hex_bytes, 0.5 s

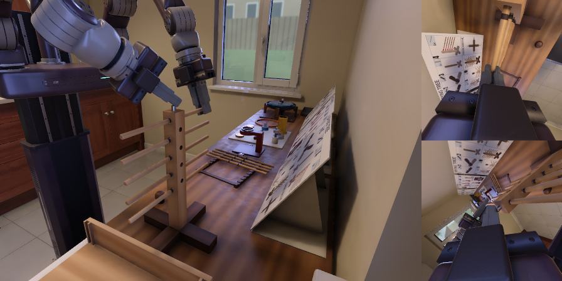R -78 100 491, 56 59 59, -58 78 -24, 0. L -16 149 603, 28 95 -15, -82 32 47, 9. Base. Camera 469, 1 37 93, 100 -2 0

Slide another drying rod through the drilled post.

800800800800800800FF3813803807800800800FFF800800800
